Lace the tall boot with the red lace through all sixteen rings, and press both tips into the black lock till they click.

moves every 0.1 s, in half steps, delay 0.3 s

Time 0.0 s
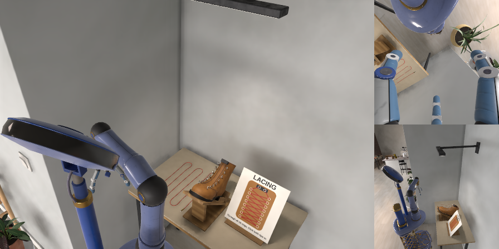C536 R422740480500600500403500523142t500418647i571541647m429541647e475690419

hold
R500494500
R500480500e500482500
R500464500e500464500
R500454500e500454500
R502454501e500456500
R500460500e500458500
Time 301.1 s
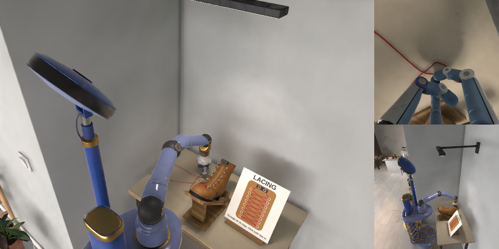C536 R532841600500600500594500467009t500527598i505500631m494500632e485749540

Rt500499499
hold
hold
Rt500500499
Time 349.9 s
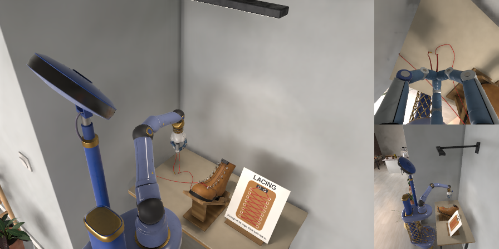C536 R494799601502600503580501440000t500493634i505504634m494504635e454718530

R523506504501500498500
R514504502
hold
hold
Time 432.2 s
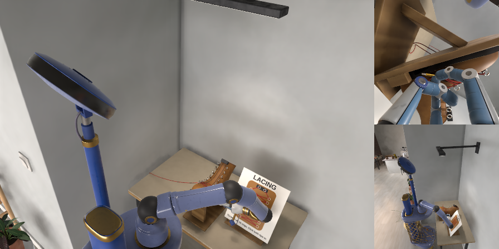C536 R548813520417517553486402511010t500527599i507502632m496500631e549743467

hold
R500500500t500492512i497501501m500503502
Rt500466532i502503500m495505501
Rt500463530i507506500m489508501
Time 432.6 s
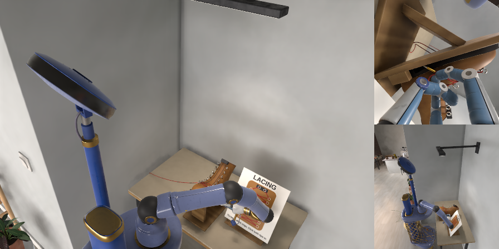C536 R548813520417517553486402511010t500527598i508502632m496500631e549743467

Rt500470520m491506500
hold
Rt500490504
hold
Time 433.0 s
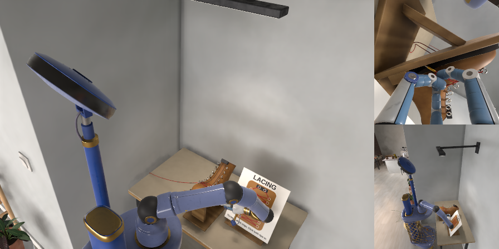C536 R548813520417517553486402511003t500498626i512505633m488505633e549743467

hold
hold
hold
hold
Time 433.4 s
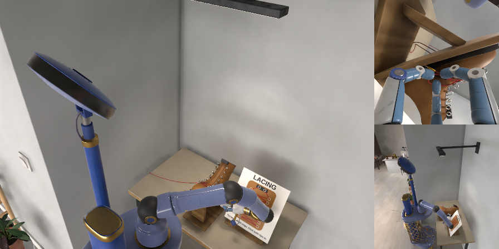C536 R548813520417517553486402511017t500484632i515508633m485508633e549743467

hold
hold
Rt500504504
Rt500505502
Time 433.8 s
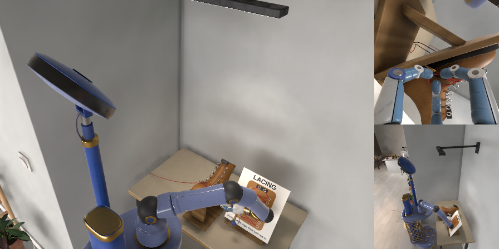C536 R548813520417517553486402511017t500484632i515508633m485508633e549743467

Rt500510495
Rt500510495
Rt500510495
Rt500509494
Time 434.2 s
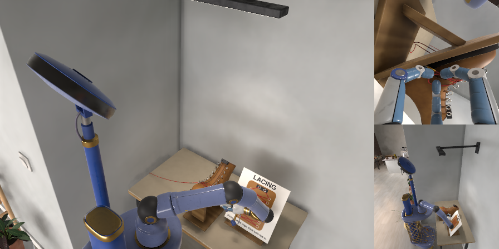C536 R548813520417517553486402511015t500487635i515508633m485508633e549743467

Rt500509494
Rt500509494
Rt500509493
Rt500508493
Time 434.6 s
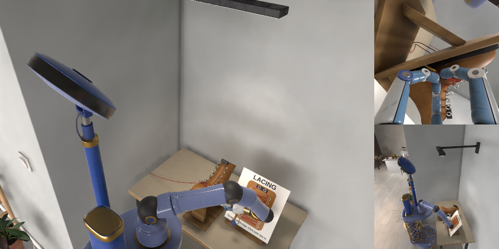C536 R548813520417517553486402511006t500500627i515508633m485508633e549743467

Rt500508493
Rt500508492
R499502502t500507492
R493510506t500507492
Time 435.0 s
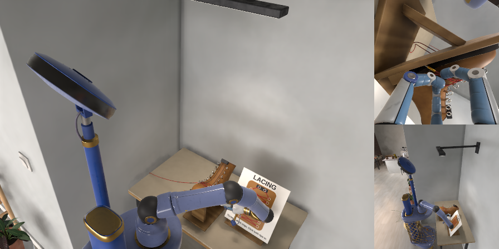C536 R548813520417517553486402511013t500510619i515508633m485508633e549743467

R487516509t500506491
R482514510t500506492
R485508509t500506492
R491502505t500505493
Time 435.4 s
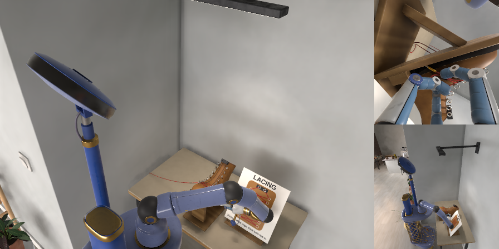C536 R547815521417517553487402511019t500519610i515508633m485508633e549744468

R497500503
Rt500502498
Rt500501501
hold
